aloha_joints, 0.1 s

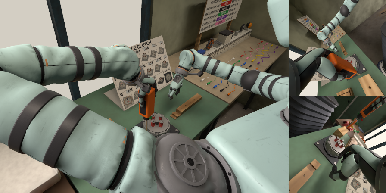R joints 56 35 -42 68 -118 104 67, 502 -132 116, 0 0 -100, -39 92 0, 15, tips 14 20 91, 14 59 92, 5 36 62. L joints 109 78 -97 133 111 -43 26, 356 107 298, -8 -1 -100, -47 88 3, 36, tips 13 -14 105, 20 -63 105, 5 -63 105. Torso joints 301. Base. Camera -42 341 709, 66 -37 -65, -45 -89 6
[1.897, 1.353, -1.695, 2.323, 1.945, -0.759, 0.453, 0.45, 0.013, -0.014, 0.105, 0.020, -0.063, 0.105, 0.005, -0.063, 0.105, 0.982, 0.614, -0.742, 1.190, -2.061, 1.824, 1.168, 0.19, 0.014, 0.020, 0.091, 0.014, 0.059, 0.092, 0.005, 0.036, 0.062, 0.301, 0.000, 0.000, 0.000]

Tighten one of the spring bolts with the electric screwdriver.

[1.961, 1.154, -1.718, 2.215, 1.802, -0.757, 0.759, 0.27, 0.015, -0.038, 0.098, 0.019, -0.051, 0.102, 0.005, -0.051, 0.101, 0.980, 0.616, -0.740, 1.197, -2.062, 1.824, 1.172, 0.19, 0.014, 0.020, 0.090, 0.014, 0.059, 0.092, 0.005, 0.036, 0.062, 0.301, 0.000, 0.000, 0.000]
